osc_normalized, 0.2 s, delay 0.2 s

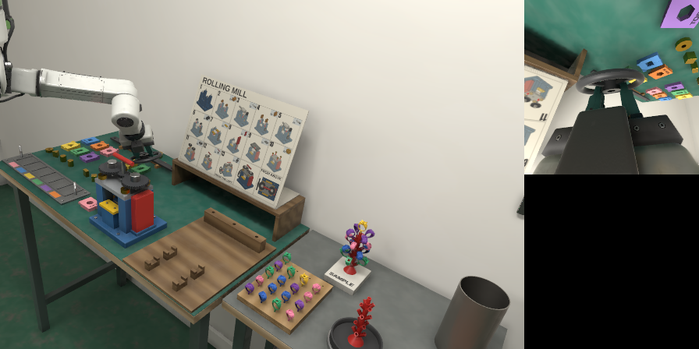R 818 255 135, 45 34 -82, -82 53 -23, 31. Base. Camera 179 -851 741, 66 59 -46, 71 -70 12

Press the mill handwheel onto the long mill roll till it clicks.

[-0.224, -0.015, -0.034, -0.435, -0.057, -0.003, 1.00, 0.000, 0.000, 0.000]
